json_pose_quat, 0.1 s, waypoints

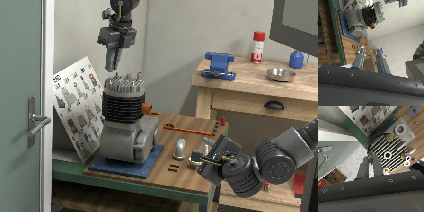R 682 -157 1152, 9 -19 -98, -88 -47 1, 12. L 537 225 1031, 1 -100 -9, -53 -8 84, 30. Base. Camera 1110 1360 1542, -35 -89 -31, -94 34 8
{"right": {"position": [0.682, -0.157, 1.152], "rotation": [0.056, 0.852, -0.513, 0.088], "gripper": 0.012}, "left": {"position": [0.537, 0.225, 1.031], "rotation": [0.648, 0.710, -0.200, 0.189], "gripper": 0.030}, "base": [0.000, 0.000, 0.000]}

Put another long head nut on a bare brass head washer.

{"right": {"position": [0.682, -0.157, 1.137], "gripper": 0.000}, "left": {"rotation": [0.645, 0.713, -0.200, 0.188]}, "base": [0.000, 0.000, 0.001]}
